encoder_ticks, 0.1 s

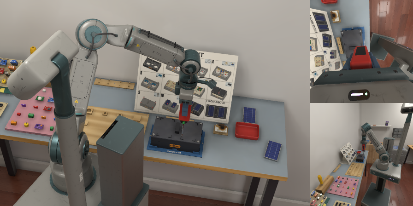R joints 72 36 -68 105 37 65 8, -185 -401 234, 0 0 -100, -32 95 0, 42. Torso joints 551. Base. Camera -643 791 1453, 32 -65 -69, -88 -47 3
2864,2453,1269,3246,2465,2789,2141,42,551,0,0,2048

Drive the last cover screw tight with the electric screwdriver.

2733,2415,1206,3329,2450,2766,2194,32,551,0,0,2048
